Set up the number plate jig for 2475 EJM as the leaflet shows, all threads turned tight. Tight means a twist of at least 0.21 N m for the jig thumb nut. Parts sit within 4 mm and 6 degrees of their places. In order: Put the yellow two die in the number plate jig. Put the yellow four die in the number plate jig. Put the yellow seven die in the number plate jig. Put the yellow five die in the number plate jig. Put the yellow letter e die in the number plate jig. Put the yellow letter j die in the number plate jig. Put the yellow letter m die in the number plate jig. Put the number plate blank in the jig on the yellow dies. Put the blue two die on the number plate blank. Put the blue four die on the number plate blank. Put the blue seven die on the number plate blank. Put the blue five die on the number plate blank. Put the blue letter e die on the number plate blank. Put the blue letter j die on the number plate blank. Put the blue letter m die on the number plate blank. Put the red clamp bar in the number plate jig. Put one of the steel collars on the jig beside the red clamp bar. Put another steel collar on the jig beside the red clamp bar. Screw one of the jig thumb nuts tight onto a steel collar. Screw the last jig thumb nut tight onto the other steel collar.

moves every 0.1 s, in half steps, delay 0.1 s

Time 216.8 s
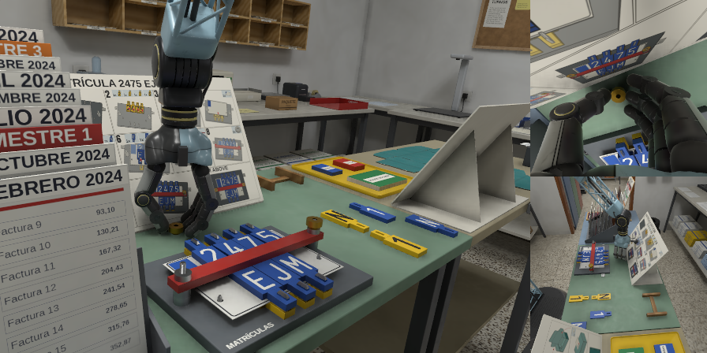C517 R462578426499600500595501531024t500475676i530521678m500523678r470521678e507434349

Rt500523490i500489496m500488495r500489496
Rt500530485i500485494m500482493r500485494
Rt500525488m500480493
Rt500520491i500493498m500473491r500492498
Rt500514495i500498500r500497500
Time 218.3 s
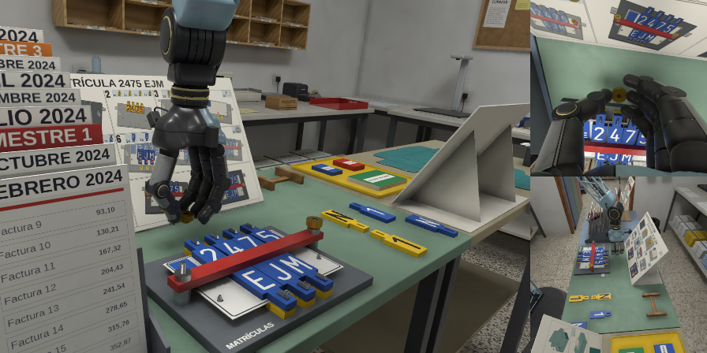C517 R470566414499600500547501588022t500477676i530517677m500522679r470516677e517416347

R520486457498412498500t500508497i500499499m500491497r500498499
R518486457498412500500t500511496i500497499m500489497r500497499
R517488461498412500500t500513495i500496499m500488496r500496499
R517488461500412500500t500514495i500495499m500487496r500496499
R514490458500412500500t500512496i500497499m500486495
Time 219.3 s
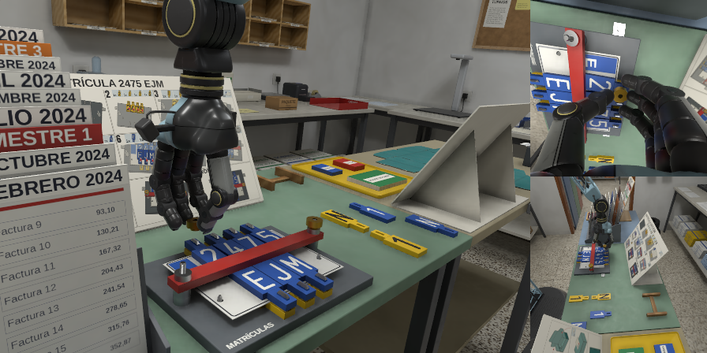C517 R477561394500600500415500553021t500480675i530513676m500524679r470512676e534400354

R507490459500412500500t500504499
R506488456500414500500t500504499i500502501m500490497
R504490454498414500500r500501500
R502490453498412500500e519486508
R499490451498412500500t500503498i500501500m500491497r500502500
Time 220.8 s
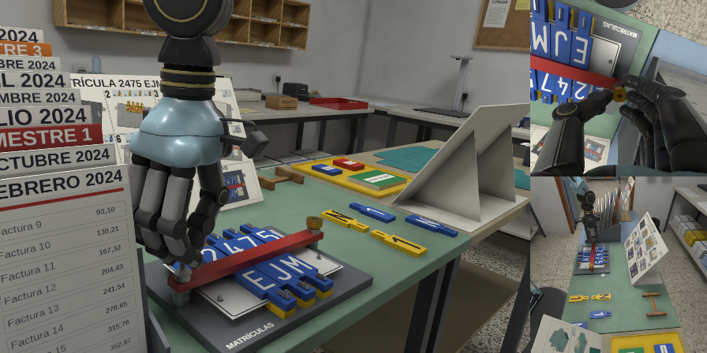C517 R477558367500600500447500415021t500479676i530514676m500523679r470513677e543395358

Rt500505499i500501501
R502500500498500502500t500504499m500491497r500502501
R503502503497500505500t500503499i500502501
R505508505m500492498r500502501
R503512503t500503499i500502500m500493498r500502500
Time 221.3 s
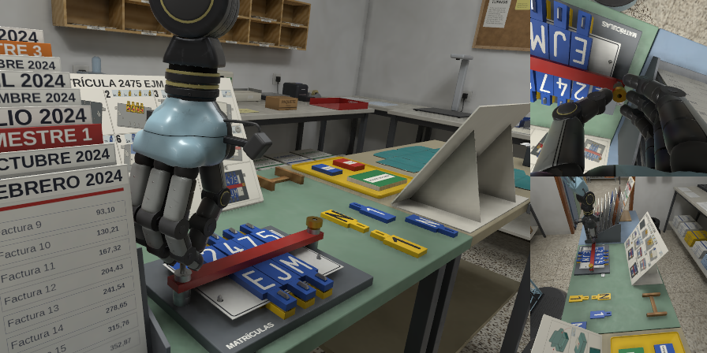C517 R477559367497600498447497415021t500478676i530515677m500523679r470514677e544395360

R500514500t500503499m500494498
R498512500
R500508500t500505498m500492498
R500504500t500507498i500498500m500491498r500498500
Rt500508497m500490496r500498499
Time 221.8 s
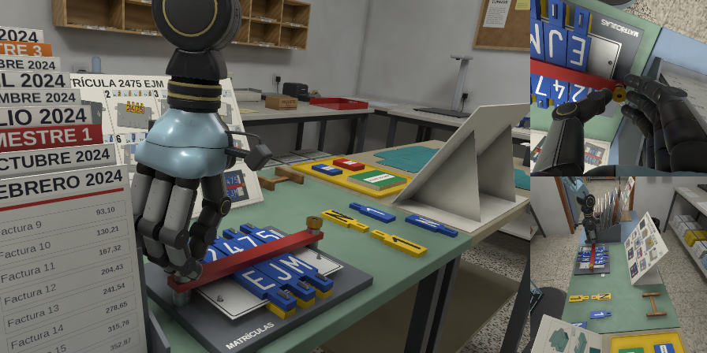C517 R477562367497600498447497415021t500478676i530517677m500523679r470516677e542396361

Rt500508497i500497499m500489496r500498499
Rt500507497i500499499m500491497
Rt500506498
R502500498500504500500t500507498m500489497
R502500498500522500500t500508497i500499500m500488496r500499500
R500500498500544500500t500507498m500491497
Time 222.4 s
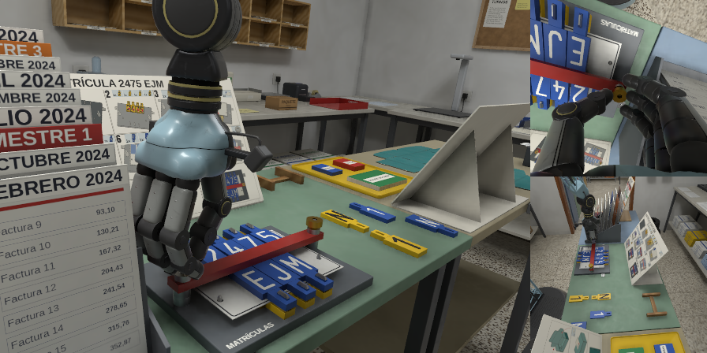C517 R477562367497600499438497421021t500479676i530514676m500523679r470514676e542396360

R502500498500556500500t500502499i500499500m500497499
R500500498500556500500t500499500i500501500m500501500r500501500
R500500498500536500500i500502500r500502500
R500500500500514500500t500499500m500501500
Rt500499500i500502500m500501500r500502500
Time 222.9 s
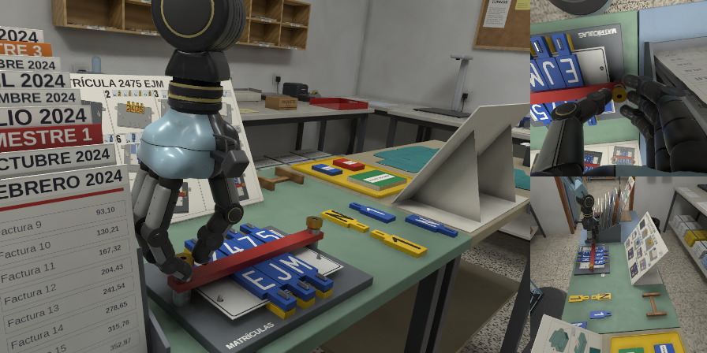C517 R477562367497600499417497444024t500477676i530515676m500525679r470515676e539395354

Rt500497500i500504500m500503500r500504500
Rt500493500i500509501m500506500r500509501
Rt500494500i500509501m500504499r500510501
Rt500496500i500507501m500501499r500508501
R502500500500494500500i500504501m500498499
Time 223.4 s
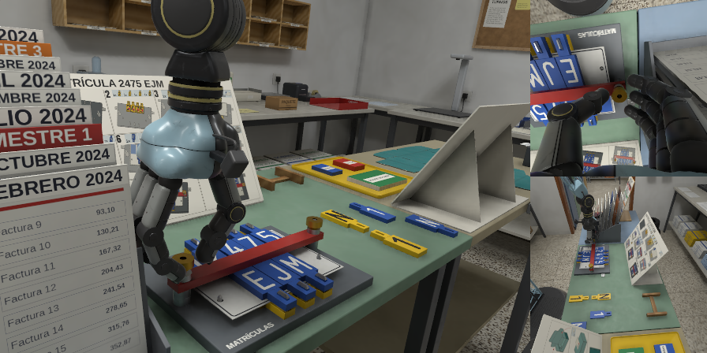C517 R477562367497600499417497444035t500471676i530524677m500529678r470525677e539395354

R500502500498462502500
R500502500495426503500
R500502502495406503500i500501500
R500502502495400503500
R498502500494400501500
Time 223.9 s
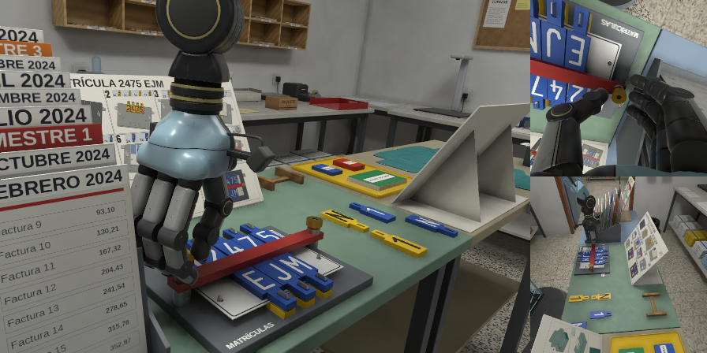C517 R477562368497600495464494407033t500470676i530526678m500527678r470522677e545399368

R497502495494400501500r500505501
R496502499496402499500e516536555
R496502501494402499500t500503499i500499500m500499500r500499500
R498502500495402497500t500506500i500495500m500495500r500495500
R498502502495408497500
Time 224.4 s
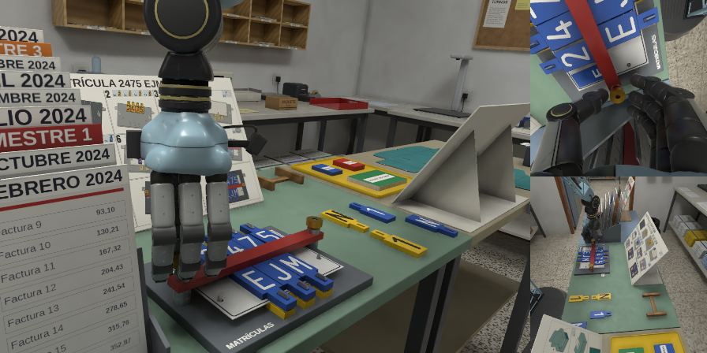C517 R476563367506599491557489418028t500474676i530524678m500525678r470524678e550409383

R498502500498442500500t500505500i500495500m500495500r500496500
R498502498500478500500t500501500i500495500m500495500r500495500
Rt500501500i500501500m500499500r500501500
R500500498500506500500t500512495i500496498m500495498r500495498
R502500500500530500500t500525490i500490496m500489496r500490496
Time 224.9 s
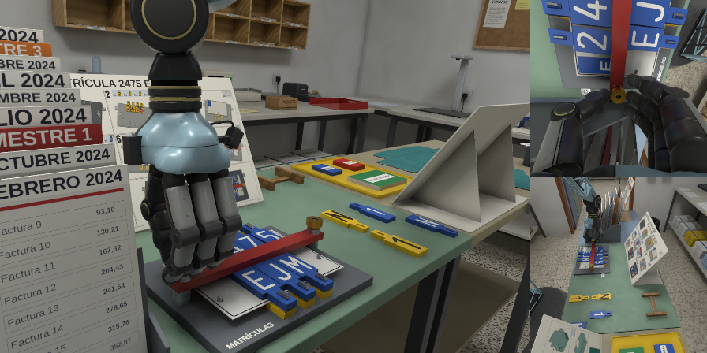C517 R476563367508599492568488427022t500477675i530519677m500522678r470519677e550411386

R502500500500560500500t500532485i500485495m500484494r500485495
R504498499500586500500t500529486m500483494r500489496
R507498495498600500500t500527487i500493498m500480493r500493498
R508498494500608500500t500523490i500499500m500480494r500499500
R506498493500610500500t500519491i500502501m500482494r500502501
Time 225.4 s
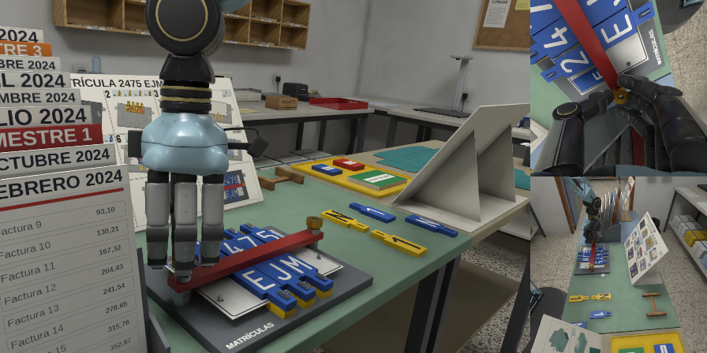C517 R476563368499599488494488401019t500481675i530506673m500524678r470506673e550405380

R504498491500610500500t500516494i500504502m500486496r500504502
R504498493500608500500t500514495i500505502m500487496r500505502e479462432
R502496492500608500500t500513495i500504502m500486496r500504502
R502498492500608500500t500511495i500503501m500487496r500503501
R500498492500610500500t500511496i500503501m500488497r500503501
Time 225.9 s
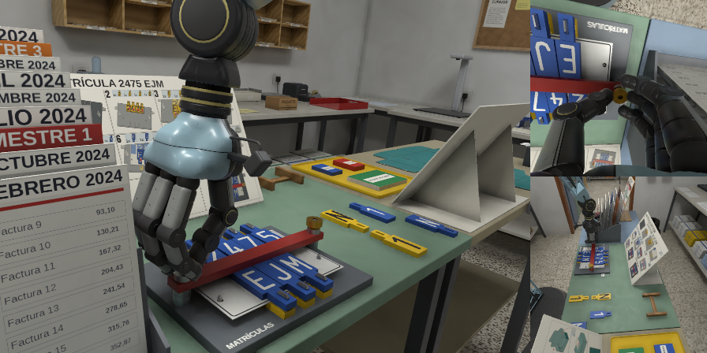C517 R477563368490599492421487440020t500480675i530511675m500523678r470511675e545397364

R499498494502610500500t500511496m500489497
R497498493502606498500
R497498495502600500500t500510496m500490497
R497498497500592500500t500504499m500496499r500499500
R497496497502582500500t500499500m500500501r500499500
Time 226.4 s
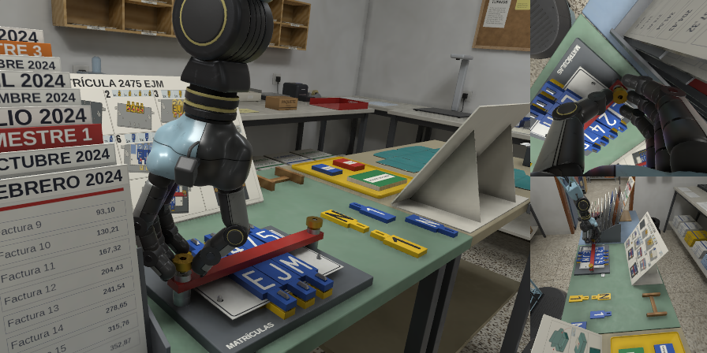C517 R477563367488599502404488524021t500479676i530513676m500523678r470513676e536393343

R496498499502554500500m500501500r500501500
R496498499502524500500i500501500
Rt500500499i500502500m500501499r500502500
Rt500499500i500503500m500503500r500503500
R500500500t500495500i500508501m500506500r500509501
